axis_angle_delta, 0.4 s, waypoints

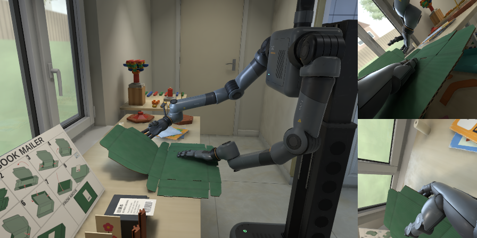R 704 -178 809, 39 92 9, 65 -21 -73, 76, tips 17 1 124, 28 94 125, 6 93 125, -17 93 121. L 432 -88 651, 33 -16 -93, -83 41 -37, 31, tips 58 -103 74, 34 -145 94, 6 -156 98, -22 -146 94. Base. Camera 467 1025 1242, 5 -96 -29, -100 -5 1

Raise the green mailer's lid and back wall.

right position: -0.3 0.1 0.3; rotation: -0.37 -0.90 0.23 1.2; gripper: 7.4; thumb: 0.0 0.0 0.0; index: 0.0 -0.4 0.0; middle: 0.0 0.0 0.0; ring: 0.0 0.1 0.0
left position: -0.1 0.2 -0.7; rotation: 0.47 0.88 -0.12 1.6; gripper: 1.6; thumb: 0.0 0.0 0.0; index: 0.0 0.3 0.4; middle: 0.0 0.5 0.6; ring: 0.1 0.4 0.5
base: 0.0 0.0 0.0
